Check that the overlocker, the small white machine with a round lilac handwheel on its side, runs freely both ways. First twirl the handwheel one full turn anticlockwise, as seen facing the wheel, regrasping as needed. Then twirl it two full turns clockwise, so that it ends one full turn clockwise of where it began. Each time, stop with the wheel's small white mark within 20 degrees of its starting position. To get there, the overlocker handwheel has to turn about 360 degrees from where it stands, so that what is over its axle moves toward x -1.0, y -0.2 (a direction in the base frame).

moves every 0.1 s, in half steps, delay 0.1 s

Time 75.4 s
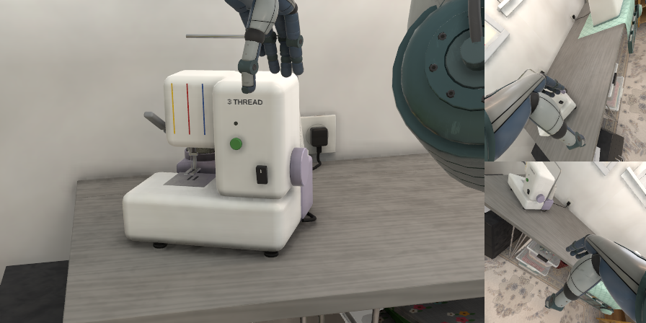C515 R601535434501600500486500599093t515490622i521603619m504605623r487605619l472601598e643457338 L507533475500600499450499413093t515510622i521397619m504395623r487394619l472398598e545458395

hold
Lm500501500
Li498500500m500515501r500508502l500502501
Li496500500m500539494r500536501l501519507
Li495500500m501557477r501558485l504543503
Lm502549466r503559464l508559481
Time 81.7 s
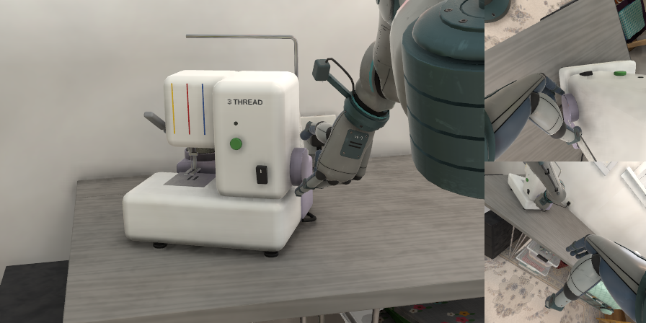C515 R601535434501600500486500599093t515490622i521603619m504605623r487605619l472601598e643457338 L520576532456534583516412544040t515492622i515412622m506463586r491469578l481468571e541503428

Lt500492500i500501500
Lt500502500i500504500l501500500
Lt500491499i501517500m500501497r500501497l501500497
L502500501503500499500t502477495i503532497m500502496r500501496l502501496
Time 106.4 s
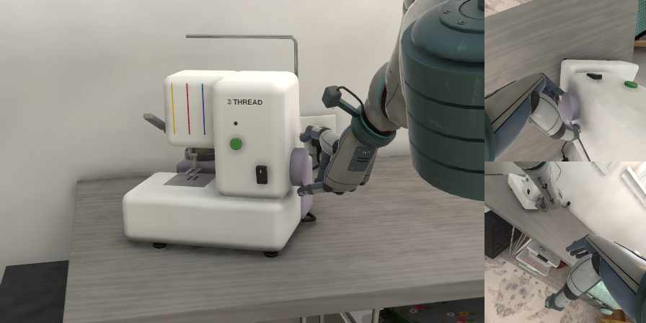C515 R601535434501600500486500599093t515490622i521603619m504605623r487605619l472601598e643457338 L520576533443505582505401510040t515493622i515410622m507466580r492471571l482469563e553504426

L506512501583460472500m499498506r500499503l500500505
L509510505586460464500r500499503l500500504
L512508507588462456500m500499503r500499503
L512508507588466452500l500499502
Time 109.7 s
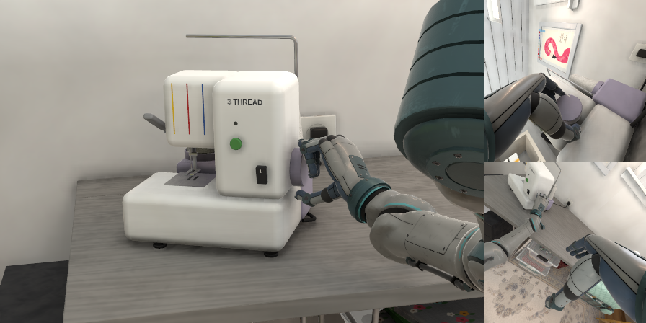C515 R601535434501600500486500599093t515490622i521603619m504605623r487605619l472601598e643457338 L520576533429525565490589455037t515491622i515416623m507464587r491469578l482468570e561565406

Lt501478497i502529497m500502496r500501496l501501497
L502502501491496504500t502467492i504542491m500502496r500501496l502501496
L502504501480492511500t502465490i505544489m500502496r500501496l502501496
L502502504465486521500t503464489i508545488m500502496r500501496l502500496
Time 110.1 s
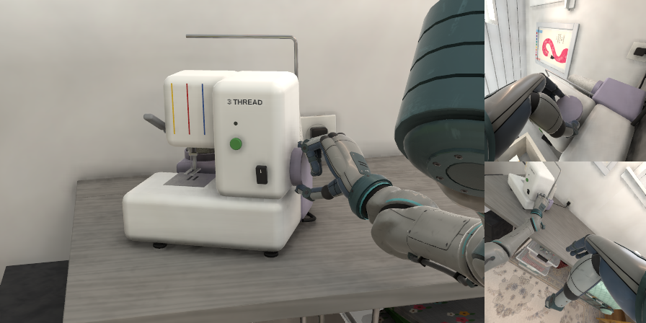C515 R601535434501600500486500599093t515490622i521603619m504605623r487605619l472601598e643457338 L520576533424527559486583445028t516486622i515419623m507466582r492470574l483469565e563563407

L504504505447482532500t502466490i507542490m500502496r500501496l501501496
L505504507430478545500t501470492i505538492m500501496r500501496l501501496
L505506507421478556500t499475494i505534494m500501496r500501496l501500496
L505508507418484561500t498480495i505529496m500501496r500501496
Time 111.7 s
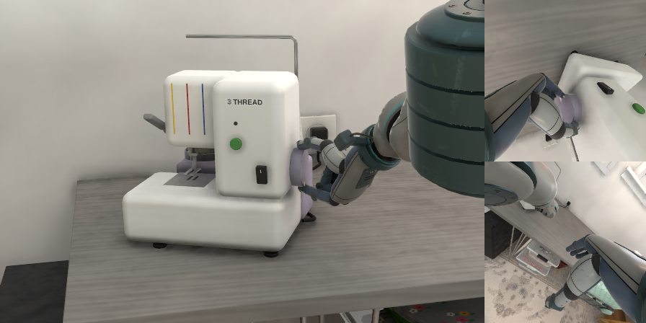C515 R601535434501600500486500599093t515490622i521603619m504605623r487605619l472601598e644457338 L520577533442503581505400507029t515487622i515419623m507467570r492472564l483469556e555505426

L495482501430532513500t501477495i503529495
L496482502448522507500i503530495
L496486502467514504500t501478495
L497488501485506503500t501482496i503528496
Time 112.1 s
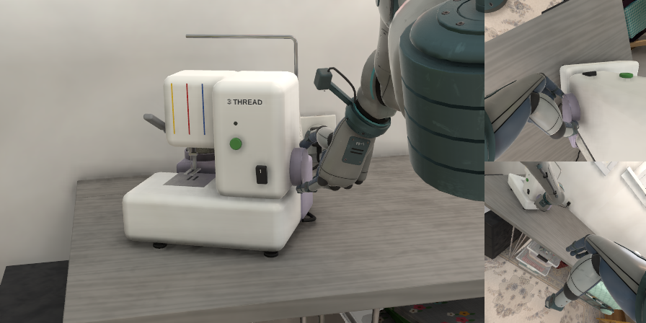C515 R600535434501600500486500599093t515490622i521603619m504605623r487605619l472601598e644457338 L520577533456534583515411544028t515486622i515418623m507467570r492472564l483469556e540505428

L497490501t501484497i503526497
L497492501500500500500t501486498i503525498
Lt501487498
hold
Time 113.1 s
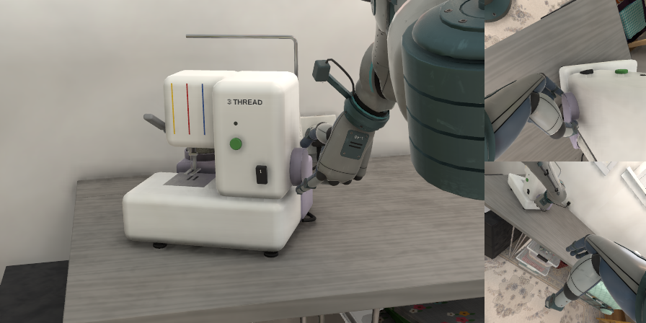C515 R601535434501600500486500599093t515490622i521603619m504605623r487605619l472601598e643457338 L520576533455532584514410542033t515487622i515411622m507467570r492472564l483469556e541504428

L505512499553476492500m500499511r499499509l500500508
L504514500568468486500t500503500i500501500m500498511l500500510
L504514500578464481500t500502500m499497508l500500505
L508512502583462472500m499498506r500499503l500500505
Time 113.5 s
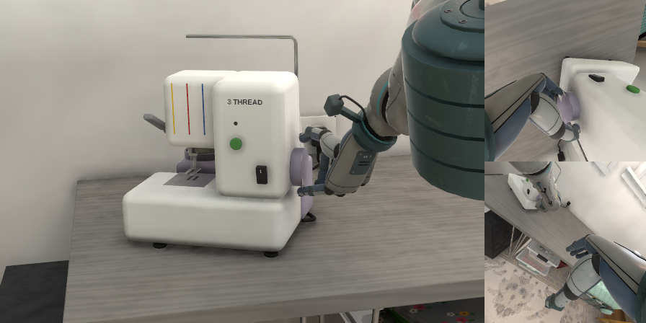C515 R601535434501600500486500599093t515490622i521603619m504605623r487605619l472601598e643457338 L520576533440500580503400502040t515493622i515411622m507466581r491471573l482469565e559508425

L509508505586460464500r500499503l500500504
L512508507588462456500r500499503
L510508506586466451500m500499501r500499502l500499502
L509504505585470445500l500499502
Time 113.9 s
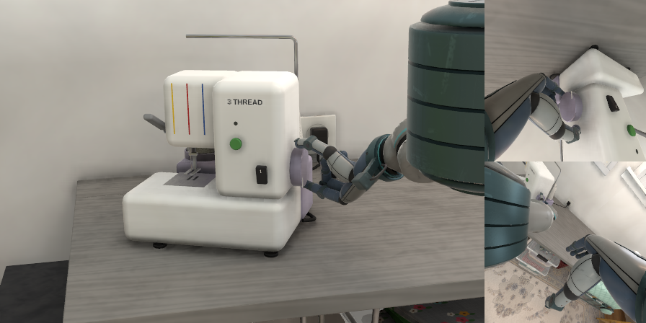C515 R601535434501600500486500599093t515490622i521603619m504605623r487605619l472601598e643457338 L521576534414478546483427434042t515494622i515411622m506464586r491469577l482469569e569530420

L504500505582474441500l500499502
L502500504582482439500
L499498502581488436500
L500496500582496434500
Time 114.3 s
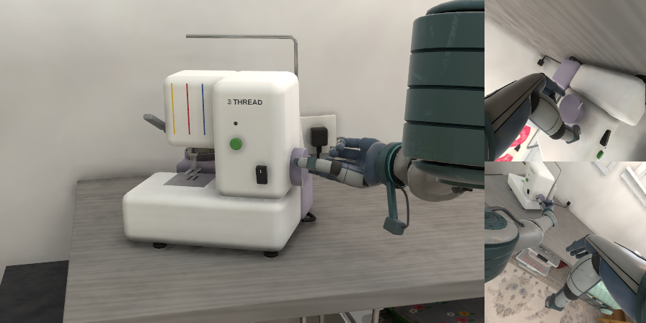C515 R601535434501600500486500599093t515490622i521603619m504605623r487605619l472601598e643457338 L521576534403500525475490404042t515494622i515411622m506463586r491469578l482468570e568540418

L498494496582504434500
L494496494582512434500e507570460
L492498493583518437500
L492500493578522446500
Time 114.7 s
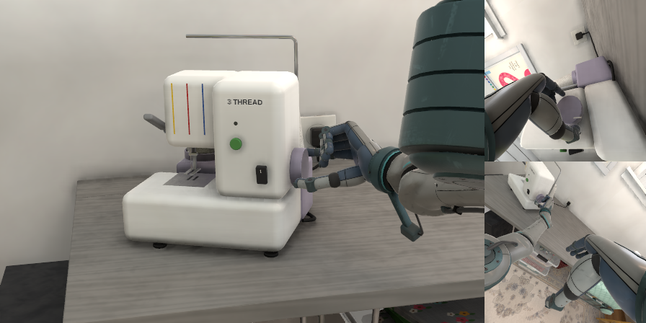C515 R601535434501600500486500599093t515490622i521603619m504605623r487605619l472601598e643457338 L521576534411525538479551417042t515494622i515411622m506463586r491469578l482468570e569553410

L492502493566522457500
L492504493551518472500
L493504496533512482500
L494502499519506490500
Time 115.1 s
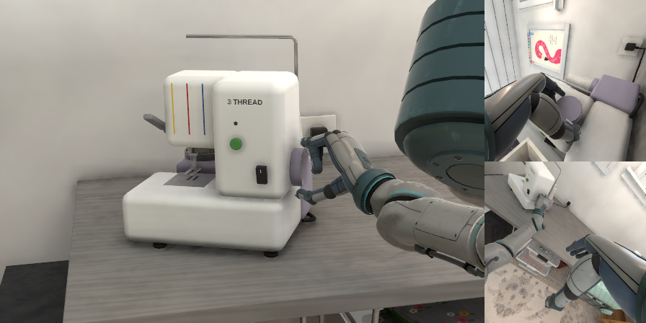C515 R601535434501600500486500599093t515490622i521603619m504605623r487605619l472601598e643457338 L521576533427527563488586450042t515494622i515411622m506463586r491469578l482468570e562564406

hold
hold
hold
hold
hold
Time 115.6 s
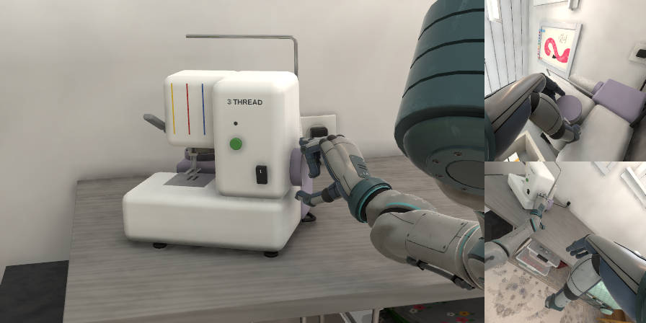C515 R601535434501600500486500599093t515490622i521603619m504605623r487605619l472601598e643457338 L520576533428525565490589455042t515494622i515411622m506463586r491469578l482468570e561564407

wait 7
Lt501497500i500510501
Lt501492501i500509501
L500500500497500501500t501490500i501517500m500501499r500500498l501500499
L500500500496500502500t501479497i502529497m501502496r500501496l501500497
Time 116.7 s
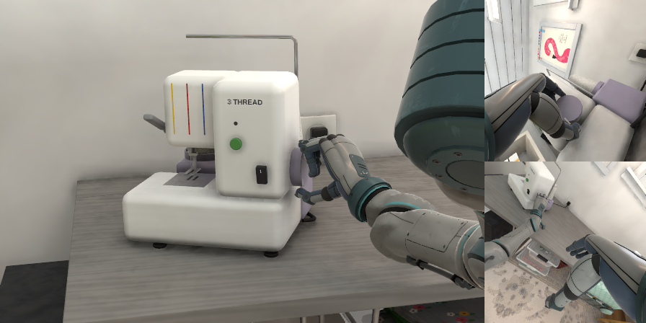C515 R601535434501600500486500599093t515490622i521603619m504605623r487605619l472601598e643457338 L520576533428525565490588454033t516488622i515417623m506464586r491469578l482468570e561564407

L500502500490496506500t502467492i504542491l501501496
L502502501477492512500t502465490i505543489m500502496r500501496l502501496
L503502502458484524500t502463488i506545488m500502496r500501496l502500496
L504504505439478538500t501466490i507541490m500502496r500501496l501500496
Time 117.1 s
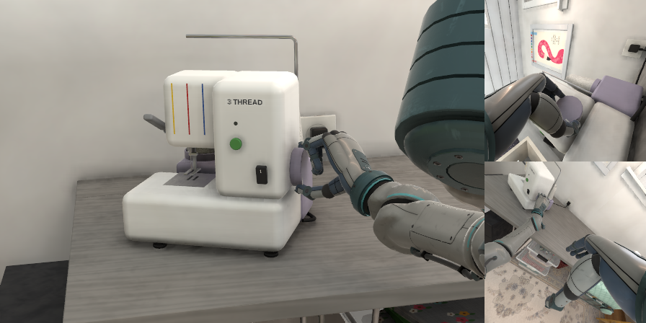C515 R601535434501600500486500599093t515490622i521603619m504605623r487605619l472601598e643457338 L520575533419527552483574435028t517486622i517419623m507467580r492470573l484469563e565560408

L505506507423476553500t499471492i505537492m500501496r500501496l501501496
L508510509414480561500t500476494i497534493m500501496r500501496l500501496
L507512508410488568500t504479495i494531494m500501496r500501496
L503508502411494571500t505482496i501527496m500501496r500501496l500500498
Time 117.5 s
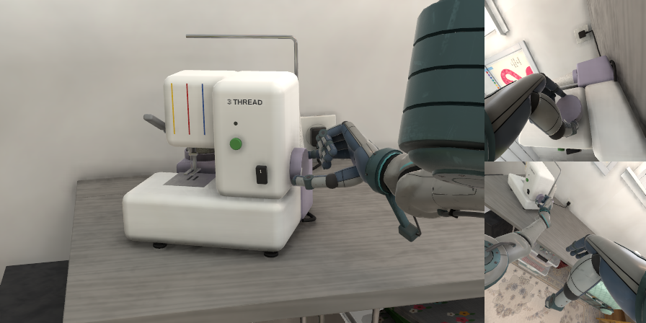C515 R601535434501600500486500599093t515490622i521603619m504605623r487605619l472601598e643457338 L520576534404509526475510404028t515486622i514419623m507468575r492471568l483470559e569545415

L503506499411504573500t503485498i503522498m500501496r500500496l500499498
L502508497412512572500t500489498i502519498m500500497r500500496
L499506495412520569500t499491499i502517499m500499498
L496502491410526564500i502516499m500499498r500500497
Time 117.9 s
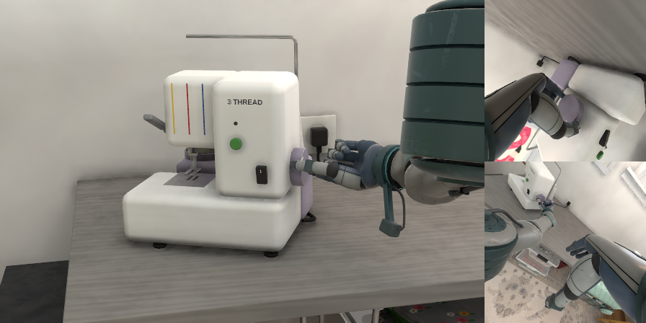C515 R601535434501600500486500599093t515490622i521603619m504605623r487605619l472601598e643457338 L520577534411479540481438424029t517488622i515420623m507468571r492472565l483469557e568535419

L494496490409534558500t499491498i502515499m500499498
L492492491409538554500t499489498
L492490491410540543500
L492488493413540535500t499489499i502518499
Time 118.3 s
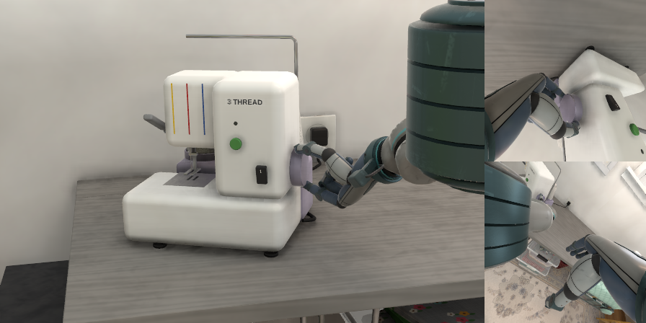C515 R601535434501600500486500599093t515490622i521603619m504605623r487605619l472601598e643457338 L520577533431486571496403476029t516487622i515419623m507467570r492472564l483469556e566516423

L493484496418538526500
L496482500423536518500i502519499
L495482501438528511500t500487498i502520498
L495484501459518507500t500483497i502524497
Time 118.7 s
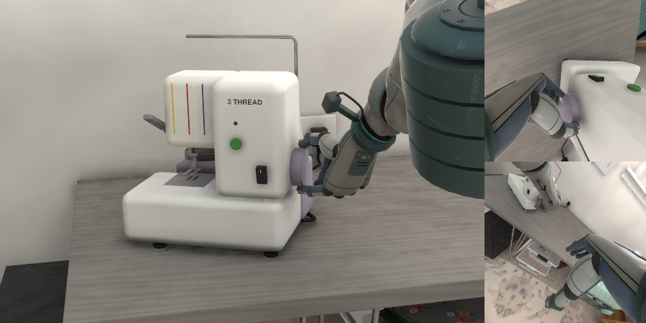C515 R600535434501600500486500599093t515490622i521603619m504605623r487605619l472601598e643457338 L520577533452522585511405531029t516487622i516418623m507467570r492472564l483469556e544502427

L496488502477508503500t500480496i502530496
Lt500482496i502529496
Lt500483497i502528497
L499492502502500501500t501484497
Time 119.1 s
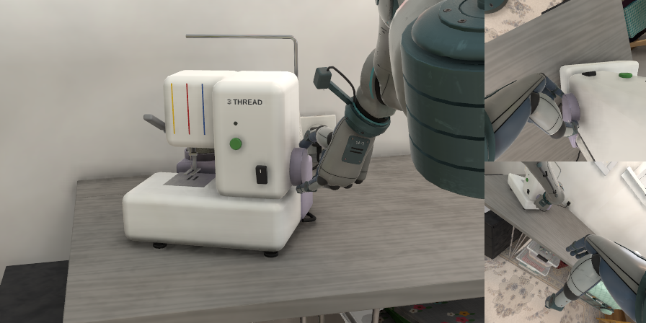C515 R600535434501600500486500599093t515490622i521603619m504605623r487605619l472601598e643457338 L520577533455530584514409540028t515485622i514417623m507467570r492472564l483469556e541503428

hold
Li503527497
Lt500493499i501512500r500500499
Lt500501500i500499500r500501500
Lt500503500i500498500r499500500
L500496500t500505500i500497500r500499500
Lt500513500i501492498m500499506r500500503l500500502
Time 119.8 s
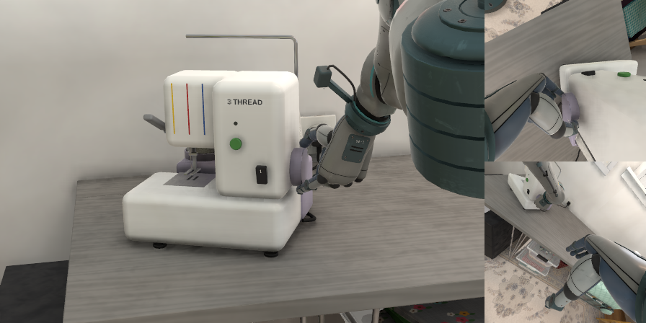C515 R601535434501600500486500599093t515490622i521603619m504605623r487605619l472601598e643457338 L520576533455530584514409540033t515487622i514411622m507467570r492472565l483469557e541503428

Lt500517500i501487497m500498509r500500503l500501506
Li502487497m500498509r499498508l500500509
Li501495499m500498508r499498507l500500508
Li500501500m500498507r500499505l500498507
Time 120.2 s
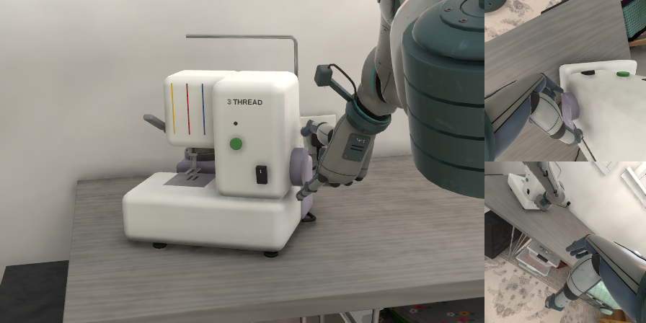C515 R601535434501600500486500599093t515490622i521603619m504605623r487605619l472601598e643457338 L520576533455529584514409539057t515504622i516398619m507465579r492471572l483469564e541503428

Lm499499506r500499503l500498505
L508500498r500499503
L520500493
L545496482l500500502
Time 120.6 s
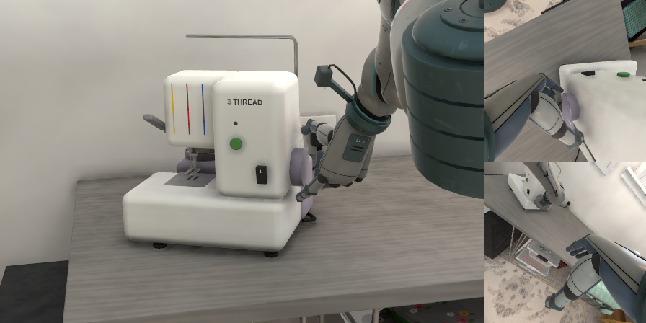C515 R601535434501600500486500599093t515490622i521603619m504605623r487605619l472601598e643457338 L522576532455530584514409539057t515505622i515401620m506464586r491469578l482468569e542503428

L568492470
L577486459
L575480451
L557480457
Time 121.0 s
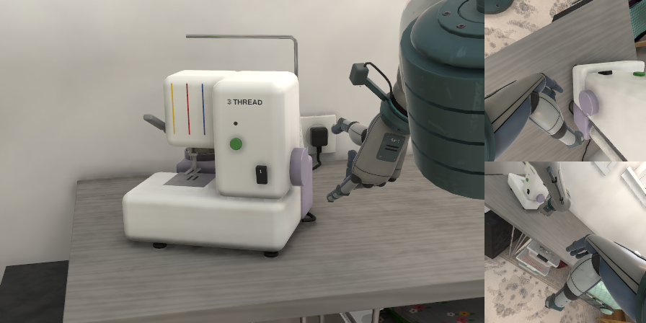C515 R601535434501600500486500599093t515490622i521603619m504605623r487605619l472601598e643457338 L535574525455529584514409539057t515505622i515401620m506464586r491469578l482468570e551494423

L536486470
L515494486
L505498496
hold
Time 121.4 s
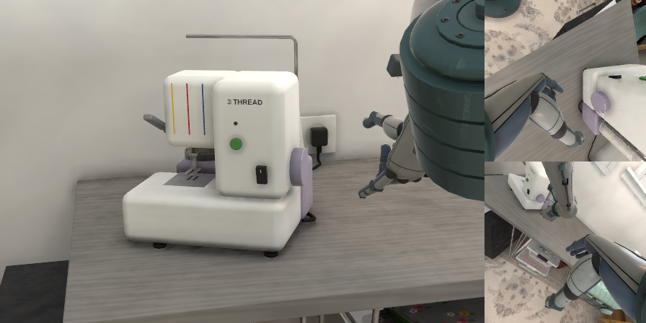C515 R601535434501600500486500599093t515490622i521603619m504605623r487605619l472601598e643457338 L542571520455529584514409539057t515505622i515401620m506464586r491469578l482468570e554490421

hold
hold
hold
hold
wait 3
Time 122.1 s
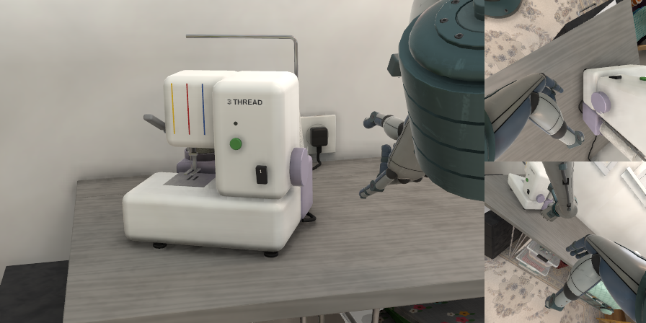C515 R601535434501600500486500599093t515490622i521603619m504605623r487605619l472601598e643457338 L542571520455529584514409539057t515505622i515401620m506464586r491469578l482468570e554490421

hold
hold
hold
hold
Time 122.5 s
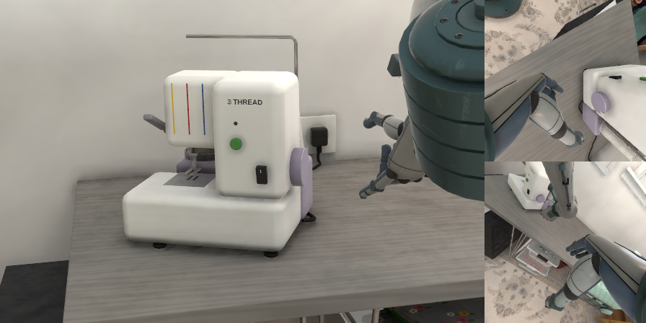C515 R601535434501600500486500599093t515490622i521603619m504605623r487605619l472601598e643457338 L542571520455529584514409539057t515505622i515401620m506464586r491469578l482468570e554490421

hold
hold
hold
hold
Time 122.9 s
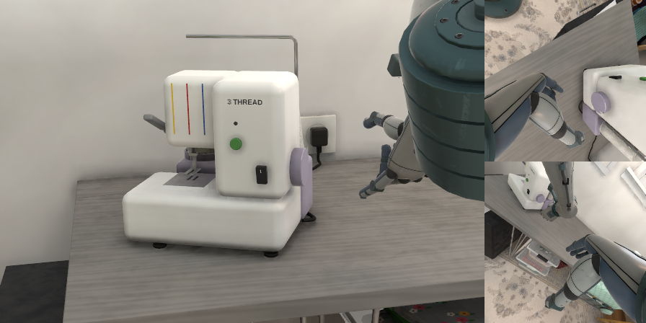C515 R601535434501600500486500599093t515490622i521603619m504605623r487605619l472601598e643457338 L542571520455529584514409539057t515505622i515401620m506464586r491469578l482468570e554490421

done
